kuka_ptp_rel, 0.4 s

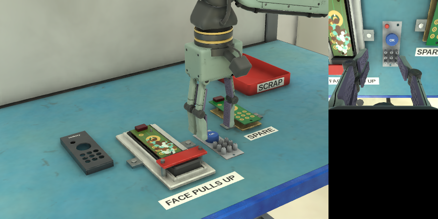R joints 39 107 -71 109 -67 101 -100, 632 144 939, 0 0 -100, -8 -100 0, 54. Torso joints 566. Camera 65 623 1319, 75 -50 -43, -57 -82 -5

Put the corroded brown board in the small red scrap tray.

PTP_REL {A1 -12.10, A2 1.24, A3 -4.74, A4 -12.77, A5 -2.46, A6 -0.04, A7 -1.51}
